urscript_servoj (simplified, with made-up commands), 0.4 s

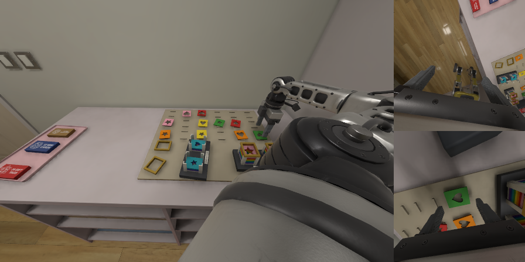R joints 98 120 -103 92 -91 83 -66, 170 -633 921, 4 4 -100, -61 79 0, 76. L joints 144 13 -134 40 -38 115 -162, 481 206 1340, 0 0 -100, 0 -100 0, 110. Torso joints 431. Base. Head -50 40. Camera 94 -65 1314, 49 -59 -64, -77 -64 0
right: servoj([1.7050, 2.0987, -1.7987, 1.5995, -1.5887, 1.4429, -1.1548])
right: rq_move(80)
left: servoj([2.5062, 0.2246, -2.3314, 0.6975, -0.6560, 2.0054, -2.8229])
left: rq_move(0)
set_torso([0.431])
set_base([0.000, 0.000, 0.0000])
set_head([-0.8716, 0.6998])

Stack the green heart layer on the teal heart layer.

right: servoj([1.7024, 2.0898, -1.8266, 1.5671, -1.5859, 1.4158, -1.1826])
left: servoj([2.5059, 0.2239, -2.3315, 0.6967, -0.6561, 2.0057, -2.8231])
set_base([0.000, 0.000, 0.0001])
